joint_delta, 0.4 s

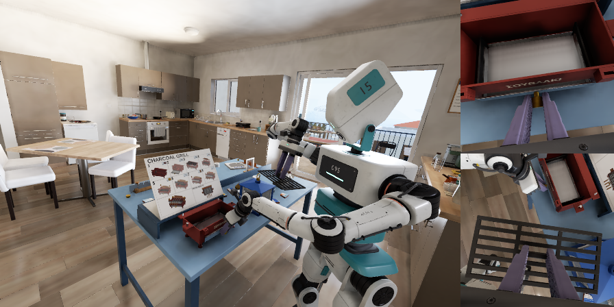R joints 117 52 -73 138 -66 99 79, 307 -170 320, 28 5 -96, 18 -98 0, 32. L joints 71 4 -84 68 -115 57 12, 574 -120 53, 30 -40 -86, -80 -60 0, 19. Torso joints 393. Base. Camera 733 661 644, -19 -95 -25, -98 18 7

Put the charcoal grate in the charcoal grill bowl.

R501500501499502501500468 L501482502471505494487481 B500500500
